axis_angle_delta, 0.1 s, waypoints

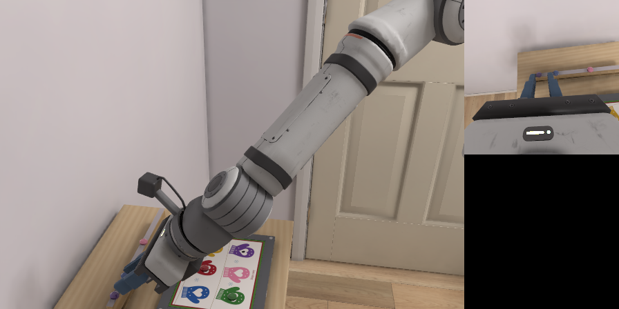R 828 279 71, 71 -16 -69, -23 -97 0, 24. Camera 683 790 548, -1 -88 -48, -100 2 -1

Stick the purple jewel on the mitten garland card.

position: 2.4 0.1 -2.0; rotation: -0.02 -0.74 -0.67 0.5
